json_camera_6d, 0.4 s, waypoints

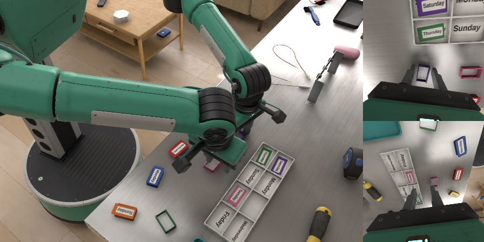R 85 93 714, 14 51 85, -80 -45 40, 36. L 168 39 904, 2 65 76, -77 50 -40, 44. Camera 727, -1 -65 -76
{"right": {"position": [0.085, 0.093, 0.714], "rotation": [-0.587, 0.735, -0.339, -0.797, -0.452, 0.401], "gripper": 0.036}, "left": {"position": [0.168, 0.039, 0.904], "rotation": [0.642, 0.578, -0.504, -0.767, 0.499, -0.403], "gripper": 0.044}}

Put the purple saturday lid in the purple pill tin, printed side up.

{"right": {"position": [0.085, 0.093, 0.714], "rotation": [-0.587, 0.735, -0.339, -0.797, -0.452, 0.402], "gripper": 0.036}, "left": {"position": [0.167, 0.025, 0.889], "rotation": [0.642, 0.577, -0.505, -0.767, 0.499, -0.404], "gripper": 0.044}}
